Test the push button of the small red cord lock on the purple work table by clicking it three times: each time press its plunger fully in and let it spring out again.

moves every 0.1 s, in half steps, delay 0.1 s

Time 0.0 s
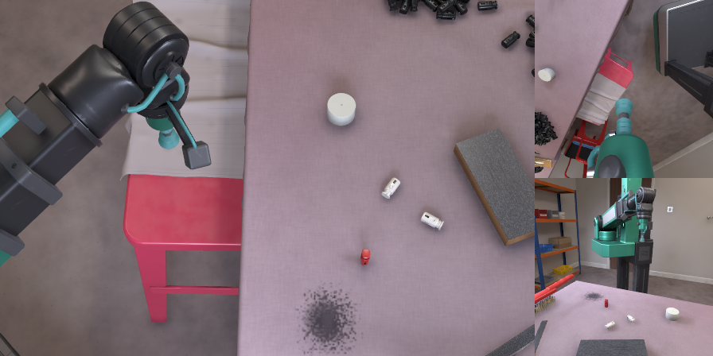C563 R467730380500600500428500431040e450688363

hold
R516504495
R541512487
R567520481
R585526477
R593530474
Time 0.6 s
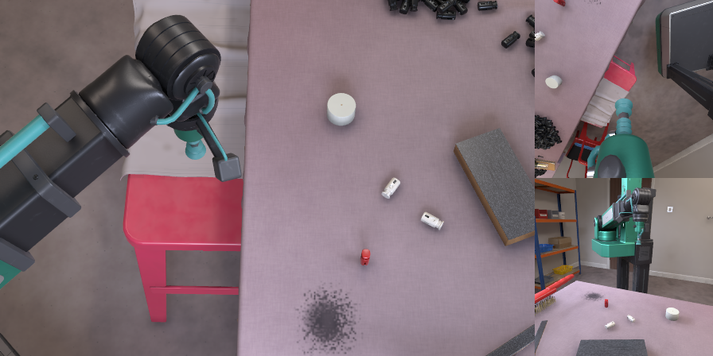C563 R478733377500600500428500431040e456690361

R595532473
R593534474
R591536473
R589540472
R588542474
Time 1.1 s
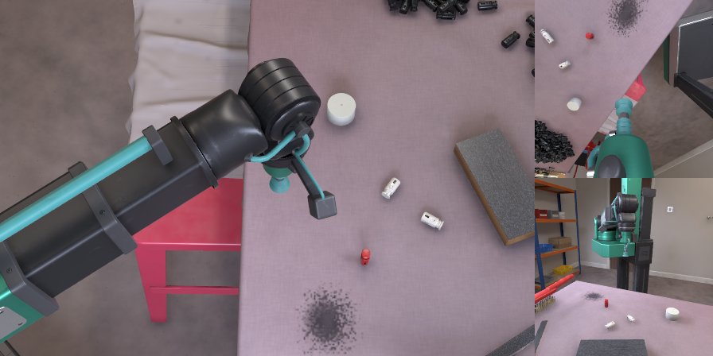C563 R502743370500600500428500431040e479697357

R586548475
R582554478
R575564478
R564572482
R546570486
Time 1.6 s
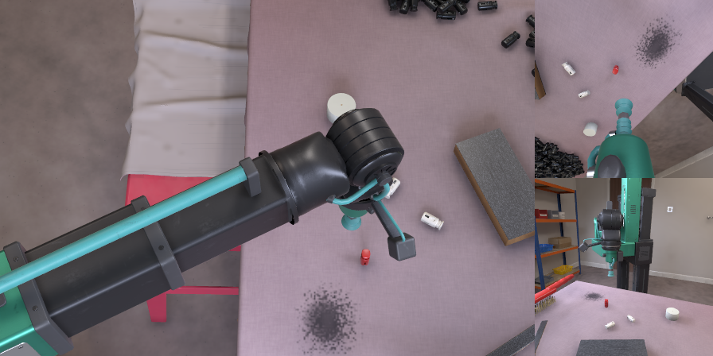C563 R524758364500600500428500431040e500708353

R527560492
R511540497
hold
hold
hold
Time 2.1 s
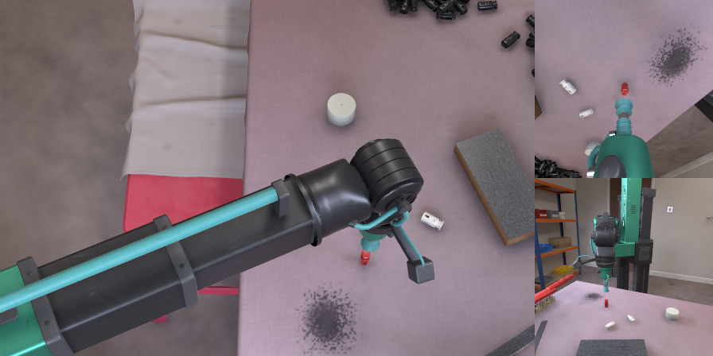C563 R529769362500600500428500431040e507720352

R498502499
R497518501
R497532501
R497540501
R500538500
R500538500
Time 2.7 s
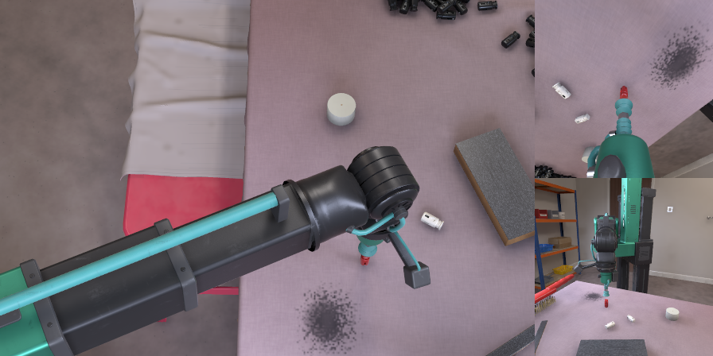C563 R529774362500600500428500431040e506724352

R500534500
R500530500
R500524500
R500520500
R500518500
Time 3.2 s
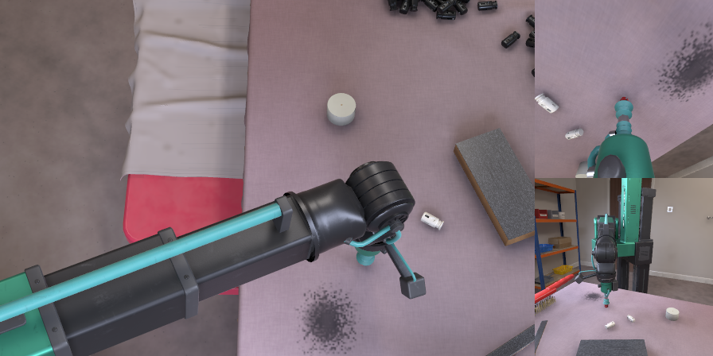C563 R529783362500600500428500431040e506732352

hold
R500506500
R500490500
R500472500
R500470500
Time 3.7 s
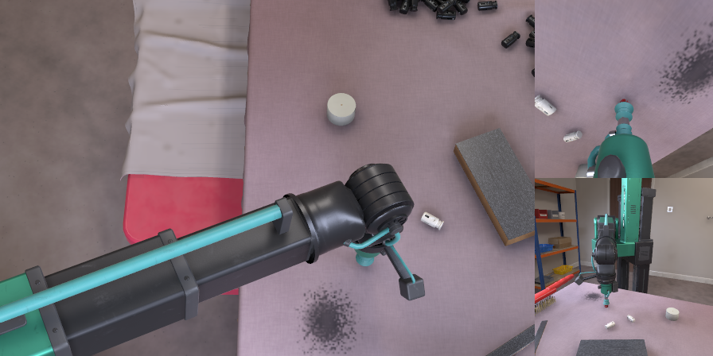C563 R529783362500600500428500431040e506732352

R500484500
R500510500
R500528500
R500530500
R500524500
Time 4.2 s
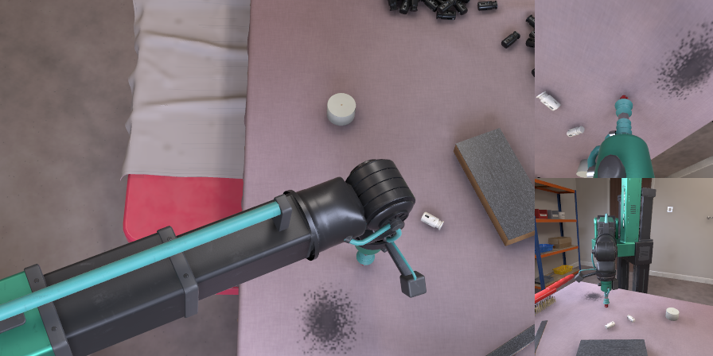C563 R529782362500600500428500431040e506731352

R500514500
R500506500
R500490500
R500472500
R500470500
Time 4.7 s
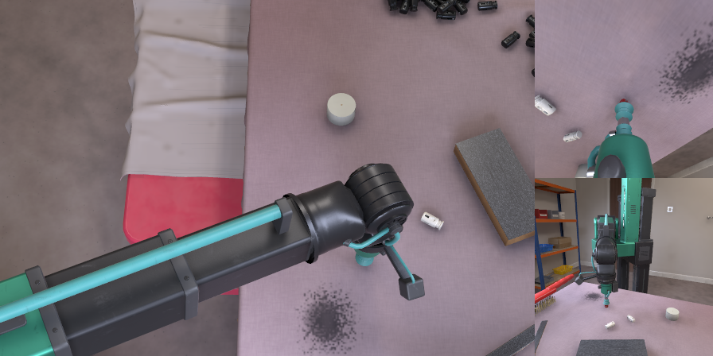C563 R529783362500600500428500431040e506732352

hold
R500510500
R500528500
R500530500
R500522500
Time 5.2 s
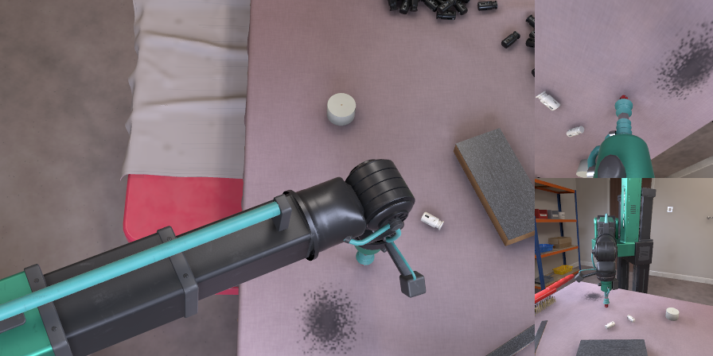C563 R529782362500600500428500431040e506731352

R500514500
hold
hold
R502492501
R502474501
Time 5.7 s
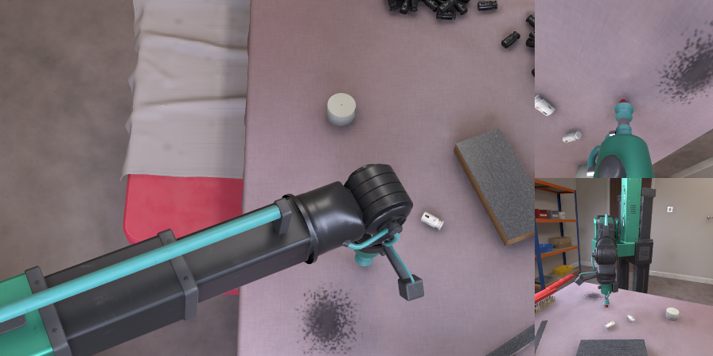C563 R529784362500600500428500431040e506733352

R500456500
R501442498
R501424498
R500410500
R500404500
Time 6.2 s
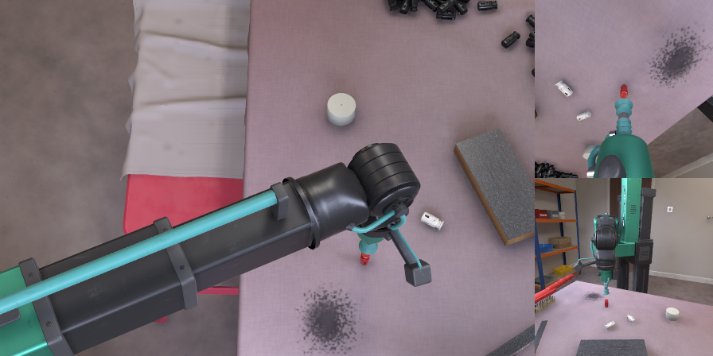C563 R529769362500600500428500431040e506722352

R500406500
R500424500
R500448500
R500474500
hold
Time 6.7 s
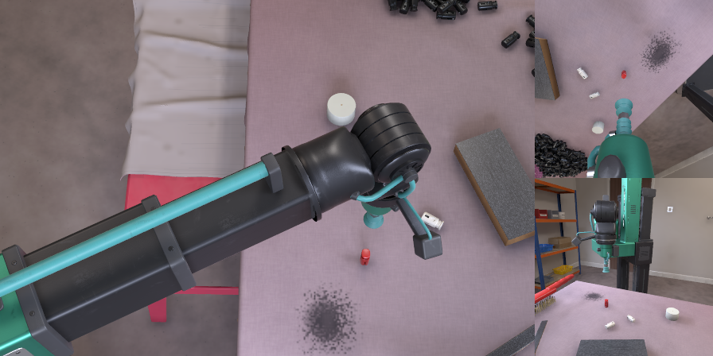C563 R529749362500600500428500431040e506704352

hold
hold
hold
hold
hold
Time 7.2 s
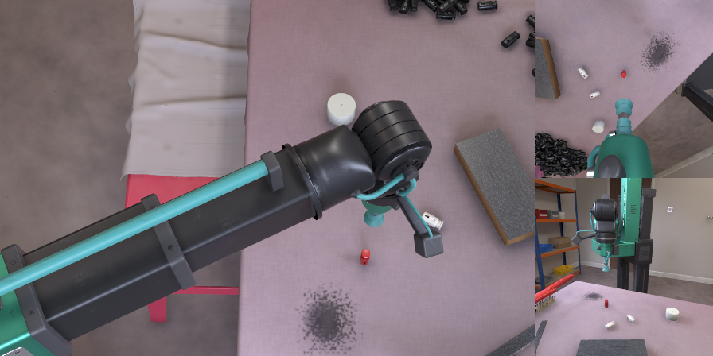C563 R529749362500600500428500431040e506703352

hold
hold
hold
hold
hold
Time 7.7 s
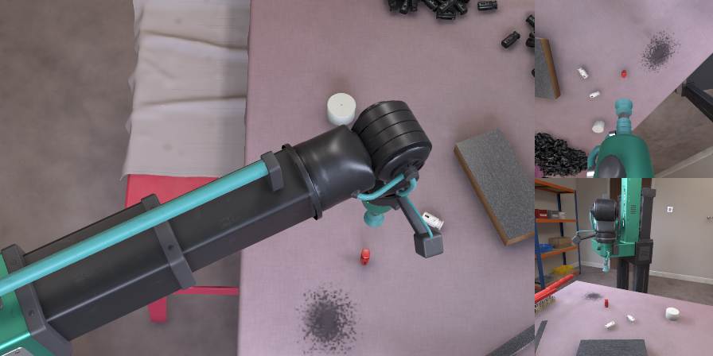C563 R529749362500600500428500431040e506703352

done
